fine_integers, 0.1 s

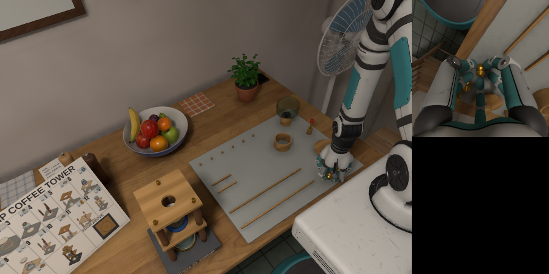R 327 -174 37, 0 0 -100, 95 -31 0, 32, tips 0 -24 147, 22 -7 146, 14 19 147, -14 19 146, -22 -7 146. Base. Camera -6 464 949, 62 -29 -73, -51 -85 -10
32740,-17355,3715,-25392,-18487,3,3162,0,-2405,14680,2226,-733,14613,1373,1910,14658,-1415,1921,14612,-2216,-725,14608,0,0,0

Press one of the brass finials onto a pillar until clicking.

32710,-17328,3474,-25398,-18512,6,3174,0,-2408,14685,2256,-754,14627,1392,1940,14672,-1433,1951,14626,-2247,-744,14623,-3,3,2
